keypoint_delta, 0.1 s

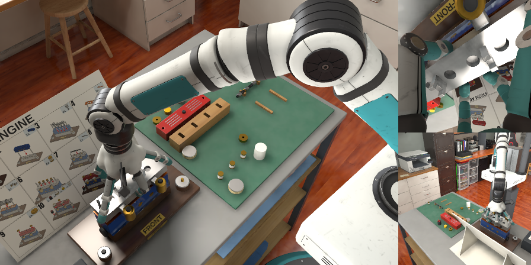R -163 808 494, 0 100 -1, -74 1 67, 60, tips 0 -39 146, 105 -34 136, 22 30 146, -22 30 146, -104 -34 136. Base. Camera 951, 1 78 63, 100 -1 0

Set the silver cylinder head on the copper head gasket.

R500508500489501510511501490t500532485i495501504m499473490r499475492l505502504
